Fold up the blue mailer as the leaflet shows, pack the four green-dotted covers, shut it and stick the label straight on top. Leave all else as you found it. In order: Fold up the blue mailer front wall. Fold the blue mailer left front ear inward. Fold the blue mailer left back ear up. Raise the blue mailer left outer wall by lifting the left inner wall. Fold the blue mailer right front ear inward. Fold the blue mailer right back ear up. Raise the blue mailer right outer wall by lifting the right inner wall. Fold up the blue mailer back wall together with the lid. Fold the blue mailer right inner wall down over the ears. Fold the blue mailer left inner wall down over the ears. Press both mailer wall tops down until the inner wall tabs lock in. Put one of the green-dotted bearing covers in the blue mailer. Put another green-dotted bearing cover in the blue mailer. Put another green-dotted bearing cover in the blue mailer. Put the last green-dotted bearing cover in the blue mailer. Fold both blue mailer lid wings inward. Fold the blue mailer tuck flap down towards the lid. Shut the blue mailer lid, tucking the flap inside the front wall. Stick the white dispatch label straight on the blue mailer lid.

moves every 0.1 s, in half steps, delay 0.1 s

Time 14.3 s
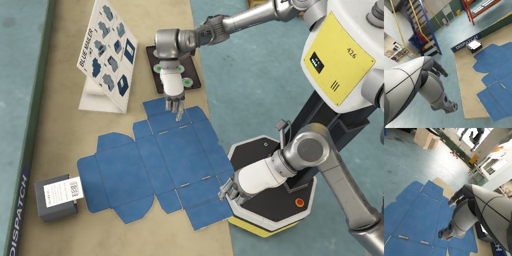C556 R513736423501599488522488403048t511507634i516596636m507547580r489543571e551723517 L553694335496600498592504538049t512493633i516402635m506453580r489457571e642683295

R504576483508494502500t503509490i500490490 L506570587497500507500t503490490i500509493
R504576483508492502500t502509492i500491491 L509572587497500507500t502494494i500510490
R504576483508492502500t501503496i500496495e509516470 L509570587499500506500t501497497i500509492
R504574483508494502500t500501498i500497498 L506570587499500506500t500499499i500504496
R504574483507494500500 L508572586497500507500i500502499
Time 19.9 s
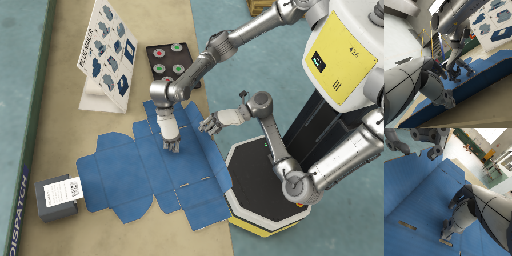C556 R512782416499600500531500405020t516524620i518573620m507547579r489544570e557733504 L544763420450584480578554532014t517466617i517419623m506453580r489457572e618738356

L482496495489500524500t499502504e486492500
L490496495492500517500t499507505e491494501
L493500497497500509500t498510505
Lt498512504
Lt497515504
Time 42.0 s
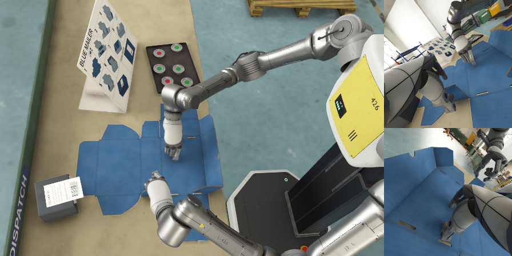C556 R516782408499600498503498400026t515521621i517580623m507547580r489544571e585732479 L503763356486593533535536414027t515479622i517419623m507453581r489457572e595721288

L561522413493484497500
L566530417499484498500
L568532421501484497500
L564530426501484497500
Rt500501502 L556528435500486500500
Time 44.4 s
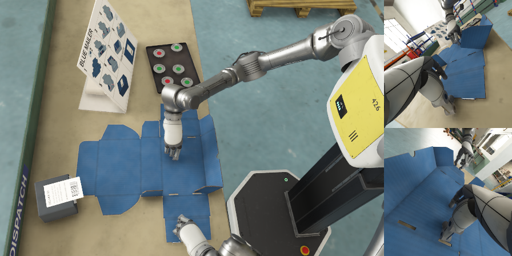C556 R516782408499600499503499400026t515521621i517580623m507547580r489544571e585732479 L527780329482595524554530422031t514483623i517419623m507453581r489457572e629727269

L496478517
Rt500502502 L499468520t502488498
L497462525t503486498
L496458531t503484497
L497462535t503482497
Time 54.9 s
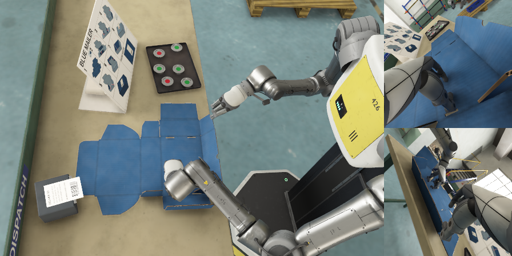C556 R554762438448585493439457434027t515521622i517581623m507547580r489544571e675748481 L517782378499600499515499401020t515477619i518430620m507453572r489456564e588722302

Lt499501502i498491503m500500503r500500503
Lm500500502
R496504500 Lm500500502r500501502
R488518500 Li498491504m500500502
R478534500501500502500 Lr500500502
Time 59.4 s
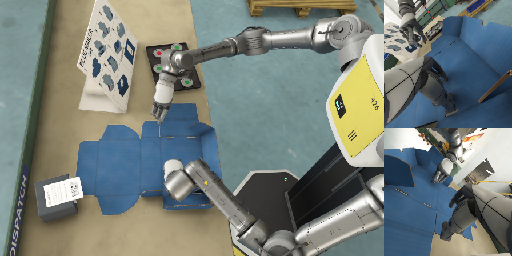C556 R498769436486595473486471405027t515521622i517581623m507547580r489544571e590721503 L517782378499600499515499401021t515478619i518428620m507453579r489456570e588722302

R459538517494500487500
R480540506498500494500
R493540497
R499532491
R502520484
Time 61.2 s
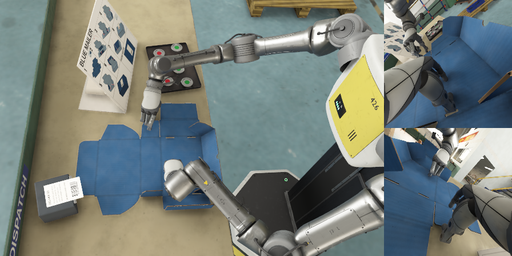C556 R492778434494595470484469406031t514516623i517581623m507547580r489544571e578720490 L517782378500600499515499401021t515478619i518428620m507453579r489456570e588722302

R502460477t502510498
R503460472t502511498
R503466465494500499500t502513498
R504482459488500500500t502513498
R506494453482500502500t502513499
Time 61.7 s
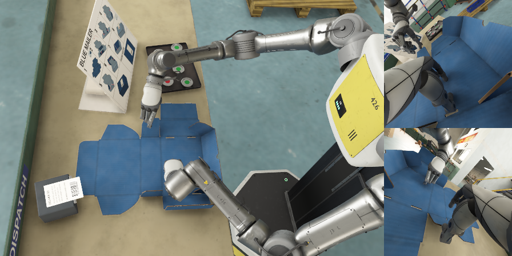C556 R492767430494595469484468407031t514516622i517581623m507547580r489544571e578718493 L517782378499600499515499401021t515478619i518428620m507453579r489456570e588722302

R506500451478500502500t502514500
R507506448481500500500t502513501
R507514441494500499500t501505503
R505516437511500498500t499494505e490504480
R503512431524500496500t499493504
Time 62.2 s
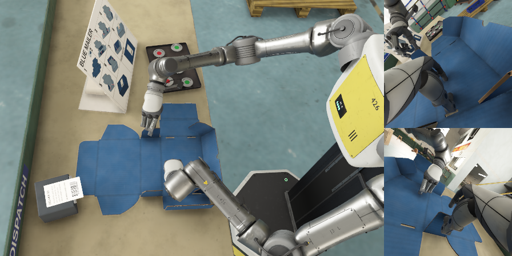C556 R493765417493592461484460410015t517532620i517581623m507547580r489544571e579722489 L517782378500600500515500401022t515478619i518428620m507453579r489456570e588722302

R504518433530502495500t499493502
R504528440530502495500t499493501
R504538450524500496500t499494500
R503546460515500497500
R502544470507500500500t500497500
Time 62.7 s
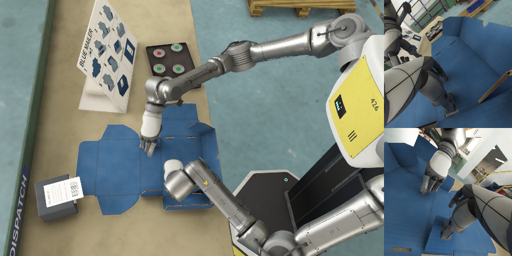C556 R495773402497599484483484403026t515521623i517581623m507547580r489544571e572720479 L517782378499600500514500401022t515478619i518428620m507453579r489456570e588723302

R500520486503500501500
R499490503
R498464518494500502500
R497452533488500503500t500501499
R497452547479500504500
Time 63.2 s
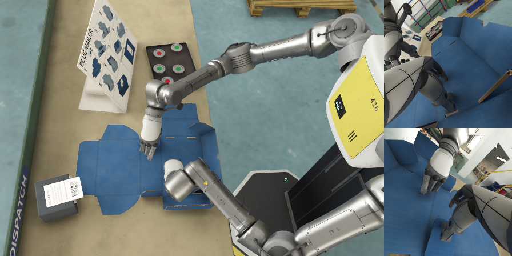C556 R495772402497599484483483403028t514519623i517581623m507547580r489544571e572720477 L517782378499600500514500401022t515478619i518428620m507453579r489456570e588723302

R495460558472500504500
R495474563469500503500
R495484565473500503500
R499494565484502501500
R506500568499504498500
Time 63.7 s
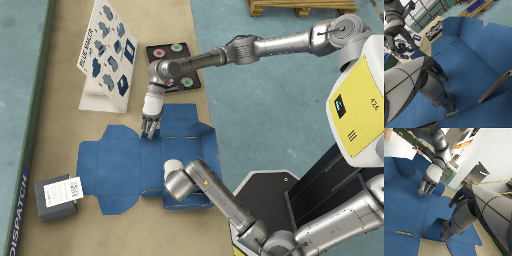C556 R494763417492592462484461409027t515520622i517581623m507547580r489544571e578721489 L517782378499600500514500401022t515478619i518428620m507453579r489456570e588723302

R517502582512508497500
R527506597517512496500
R541518600509516496500
R547526596503518498500e572502568
R554530594502518499500e578502566
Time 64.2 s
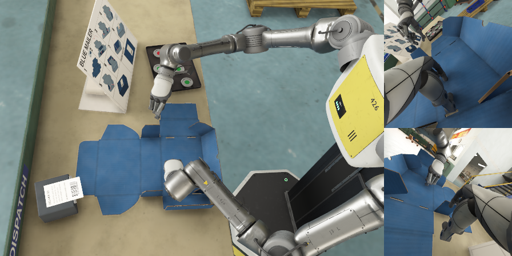C556 R501766441491595470473468409027t515520622i517581623m507547580r489544571e589720504 L517782378499600500514500401022t515478619i518428620m507453579r489456570e588723302

R553530590502516499500
R549530580500514500500
R540528565500512500500
R526530540499508498500
R512532518
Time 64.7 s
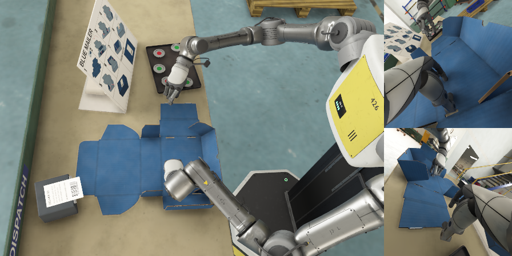C556 R514773462486595472461469413027t515520622i517581623m507547580r489544571e610721518 L517782378499600500514500401022t515478619i518428620m507453579r489456570e588723302

R503538501
R501536490502500499500
R501522483
R501508480
R501504480
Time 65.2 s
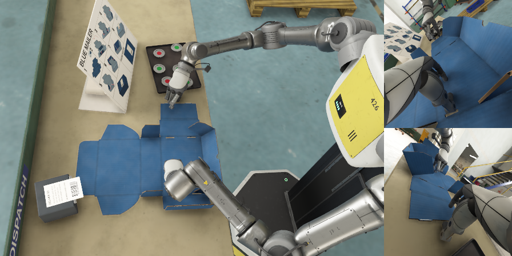C556 R515780462487595472460469414027t515521622i517581623m507547580r489544571e611724517 L517782378499600500514500401022t515478619i518428620m507453579r489456570e588723302

R501504483
Rt500500501
hold
Rt500502501
Rt500503501
hold
R500504493
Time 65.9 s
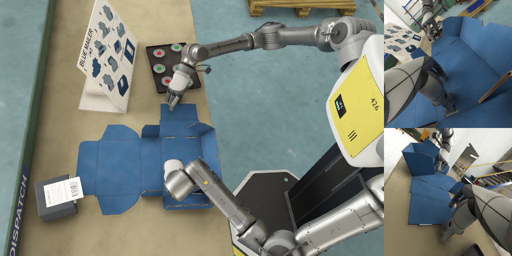C556 R515780459487595472460470413028t515519622i517581623m507547580r489544571e611724516 L517782378499600500514500401022t515478619i518428620m507453579r489456570e588723302

R501504490t501503500
R502502489
R503498486t501505500
R503488486t501506500
R504476483t501508499
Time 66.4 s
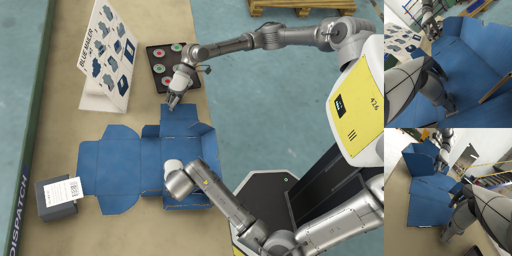C556 R515779459487595473460470413032t514516623i517581623m507547580r489544571e611724516 L517782378500600499515499401022t515479619i518428620m507453579r489456570e588723302

R504466481t502510498
R504462476t502512498
R504460469497502499500t503515498
R503462465t503516498
R505472463t503516497
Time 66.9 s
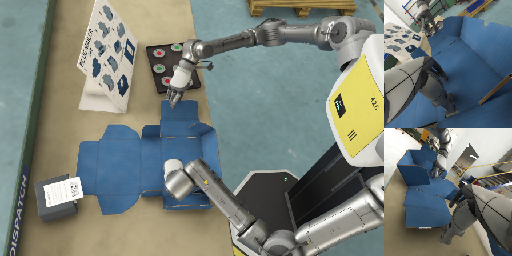C556 R515770455486595473460469413032t514515623i517581623m507547580r489544571e611722518 L517782378499600499515499401022t515479619i518428620m507453579r489456570e588723302

R503484467t503515498
R501498476t502514499
Rt502512500
Rt501507501
Rt500502501
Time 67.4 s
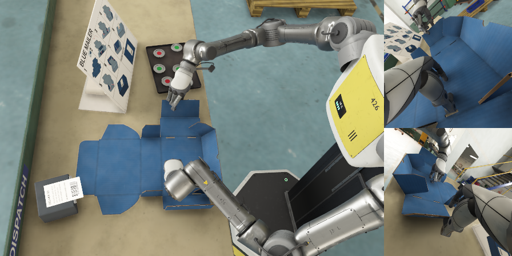C556 R516767450487595472460469414017t516530621i517581623m507547580r489544571e611721518 L517782378500600500514500401022t515478619i518428620m507453579r489456570e588723302

Rt500499501
Rt499497501
Rt499495500
Rt499495500
Rt499496500
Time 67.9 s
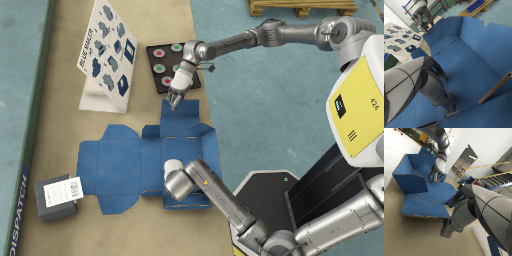C556 R516767450487595472460469414022t516525622i517581623m507547580r489544571e611722518 L517782378499600500514500401022t515478619i518428620m507453579r489456570e588723302

Rt499497500
Rt500498500
Rt500498500
hold
hold
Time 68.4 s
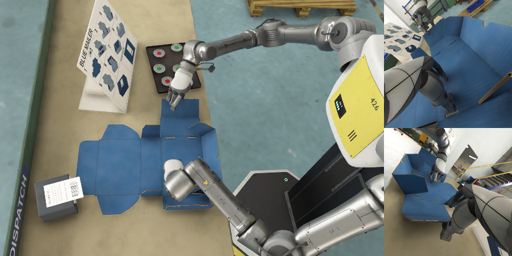C556 R516767450487595472460469414027t515520622i517581623m507547580r489544571e611722518 L517782378499600499514500401022t515478619i518428620m507453579r489456570e588723302

R501498494503494498500i500498500
R503498491508488497500i500495500
R505498490509486496500
R505498490509486496500i501495500
R503498491509486496500t500500499i501495500
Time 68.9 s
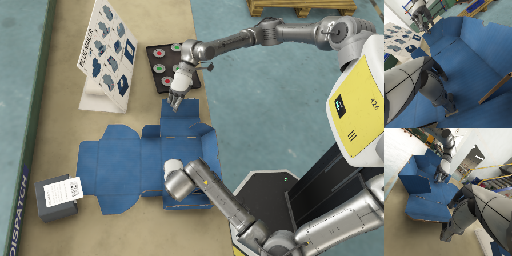C556 R517766449490596476466474410026t514519622i517576623m507547580r489544571e608720518 L517782378499600499514500401022t515478619i518428620m507453579r489456570e588723302

R503500491509484496500t500500499i501495500
R502500489509484496500t500501500i500495500
R503500491509486496500t500501500i500495500
R502500492511486498500i500495500
R502500492511486498500t500501500i500495500
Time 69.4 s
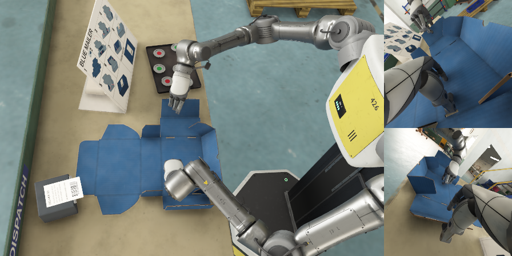C556 R518766447496599483479483404024t514518622i518568624m507547580r489544571e601717517 L517782378499600499514500401022t515478619i518428620m507453579r489456570e588723302

R502500492512486497500i500495500
R502500492512486497500i500495500
R502502492513486499500i500495500
R500500493512486500500i500495500
R499500498509492499500i501495500
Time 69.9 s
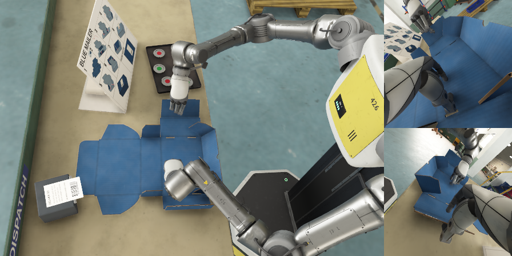C556 R519767446499600494492494400021t514517622i519561624m507547580r489544571e595714515 L517782378499600499514500401022t515478619i518428620m507453579r489456570e588723302

R497500507506498498500i501494499
R498502511506500498500t501508499i501495497m500500499r500500499
R498502508506500498500t501517497i502489492m500500497r500500497
R498508501507500500500t502524494i504483487m500500496r500500497
R500516493509500499500t501522494i503484489m500500496r500500497
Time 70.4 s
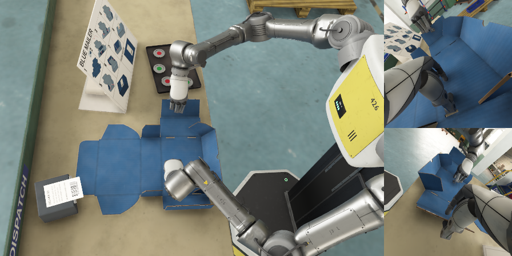C556 R519767448500600500494500400004t516527621i521550618m507547578r489544569e593712515 L517782378499600499514500401022t515478619i518428620m507453579r489456570e588723302

R501526483513500499500t502522494i503486492m500500497r500500497
R501530476516500499500t502523494i503484492m500500497r500500497
R501524476514500500500t502523493i504484490m500500497r500500497
R501516483512500500500t502524492m500500497r500501497
R500506496509500499500t502524491i504485488m500500497r500501497
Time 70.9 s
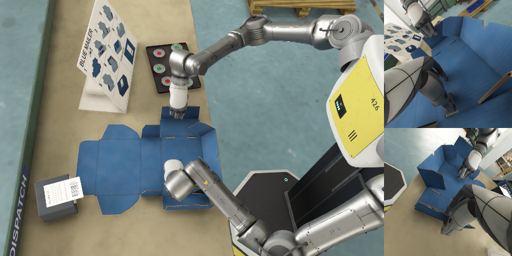C556 R519771444500599512494512401000t517531621i522545618m507547572r489544565e590714511 L517782378499600500514500401022t515478619i518428620m507453579r489456570e588723302

R500490504507500500500t502524492m500500497r500501497
R500472504509500499500t502524492m500501497
R500456496513500499500t502523491i504484486r500501498
R501452480518500498500t502523491i504483486m500501498
R502450466521500499500t502523491m500501499r500501499
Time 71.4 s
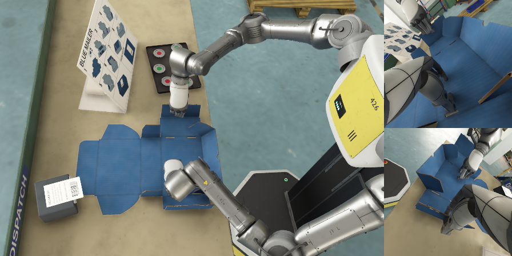C556 R519765443501598521495521402000t517532622i521546619m507548568r489546561e586711510 L517782378499600500514500401022t515478619i518428620m507453579r489456570e588723302

R502454451523500499500t502523491
R504462443525500498500t502523491i504483485
R504472436527500497500t502523491
R506480432526500500500t502522491
R506490427526500500500t501522491i504482484
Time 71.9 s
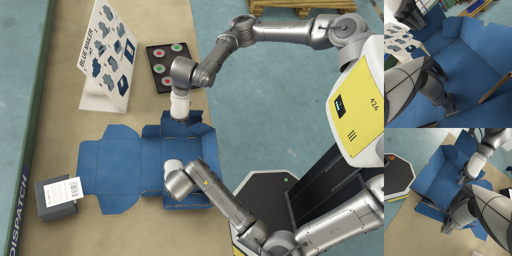C556 R520755430502591542495542409000t517533622i521547620m507549568r489546560e574707500 L517782378499600500514500401022t515478619i518428620m507453579r489456570e588723302

R505498430525500498500t501521491
R504504440518500498500t501521491
R503506457512500500500t501521492
R503506479507500500500t501521492
R501504494t501521492
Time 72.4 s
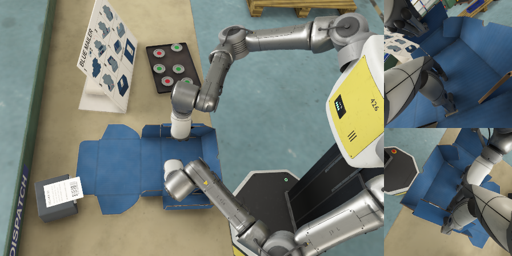C556 R522754416503582557495557418000t517533621i521546620m507549568r489546560e564706482 L517782378499600500514500401022t515478619i518428620m507453579r489456570e588723302

Rt501521492
Rt501521492
R499504503496498498500t501516495i503486489
R499504513492498498500t500506499i501495497
R498504527488500500500t500499500i500500501
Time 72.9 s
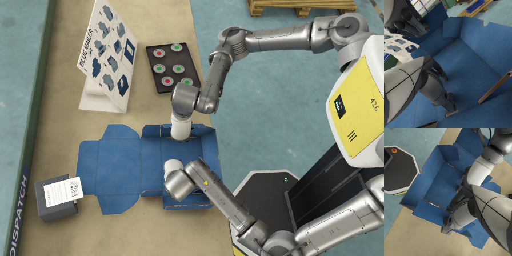C556 R522754416503582557495557418000t517533621i521547620m507549568r489546560e563706481 L517782378499600500514500401022t515478619i518427620m507453579r489456570e588723302

R495502548481500500500i500501500
R495500563474500500500t500499500i500501500
R493500571469500501500i500501500
R494500568471500500500t500498500i500503501
R493494555475500502500t499493500i499509502m500499503r500499503
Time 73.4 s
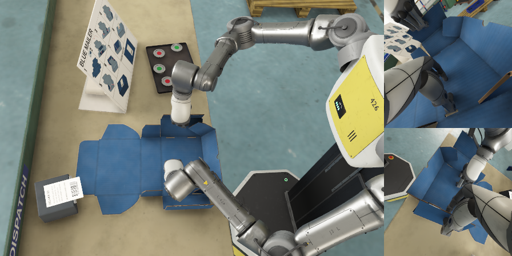C556 R521755429502592538495539408002t516530622i521548621m507549568r489546560e572707497 L517782378499600500514500401022t515478619i518427620m507453579r489456570e588723302

R496486541479500501500t499491500i498516502m500498507r500498506
R498468530478500500500i497517502m500498508r500498508
R496452524477498501500i498513501m500499508r500499506
R494452516478498500500t500500501r500499505
R490462511483498499500i499503500m499501503
